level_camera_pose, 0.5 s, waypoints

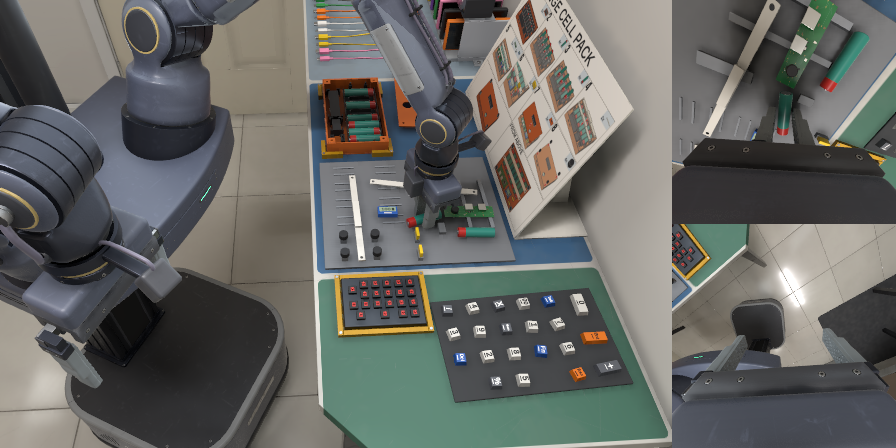R -210 500 275, 0 100 0, -40 0 -92, 110. L 164 752 636, 0 100 0, 36 0 -93, 23. Base. Camera 777, 1 77 63, 100 -1 0
R448625319500600500460500408110 L541688409500600500536500407023 B500500500

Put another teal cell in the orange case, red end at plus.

L541684410500600500536500407000
